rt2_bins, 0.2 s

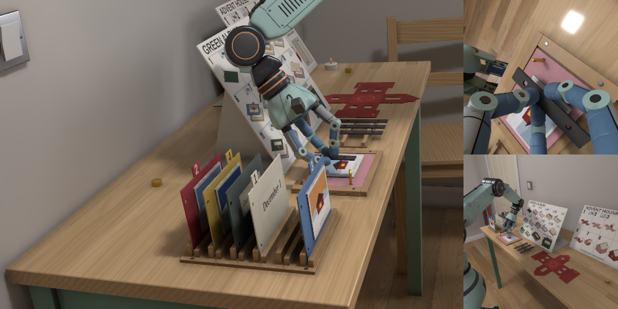R 381 358 55, -57 0 -82, 82 1 -57, 12, tips 0 -11 143, 15 5 145, -15 4 145. Base. Camera 107 1459 503, 36 -86 -35, -93 -35 -11

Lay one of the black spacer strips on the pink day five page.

0 122 140 125 129 127 131 255 128 128 128 128 128 128 128 128 128 128 128 128
